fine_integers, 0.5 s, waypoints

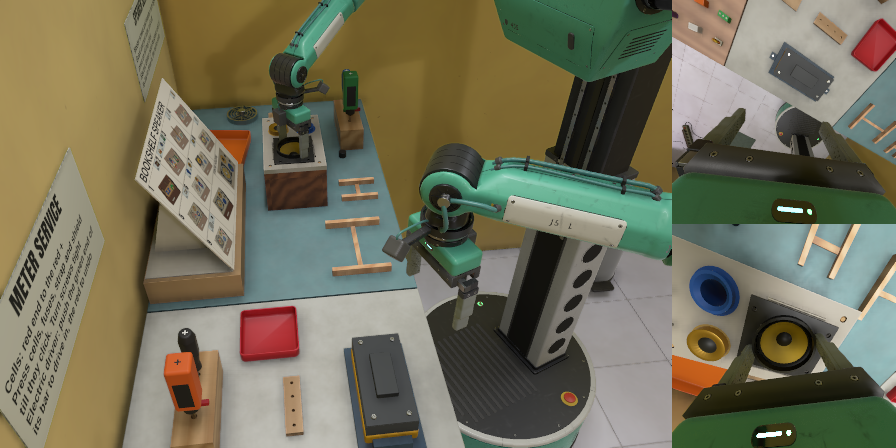R 466 -447 149, 1 0 -100, -17 99 0, 89. L 550 290 333, 0 0 -100, 0 -100 0, 110. Base. Camera 938 737 963, -34 -68 -65, -89 46 -1
46584,-44708,14912,-2622,31244,-10,8863,54985,28997,33301,31409,11,-47,11000,0,0,0

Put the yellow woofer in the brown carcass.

46680,-44827,14927,-2749,31217,-43,10159,54993,29019,33320,31396,9,-46,11000,16,-8,-4
